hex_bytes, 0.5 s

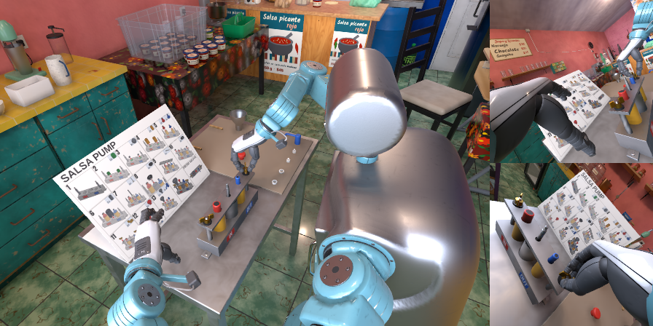R -16 589 695, 0 100 0, -99 0 10, 8, tips 16 34 124, 21 58 125, 4 56 126. L -197 555 415, 9 77 64, 40 56 -73, 96, tips 15 12 123, 21 -106 124, 4 -106 125. Base. Camera 730, -2 63 77, 100 3 0

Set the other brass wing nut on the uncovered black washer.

8047FD810800800800B007F36AF83780C9118287F991B812800800800800800800000800800800800800800800800800800800800
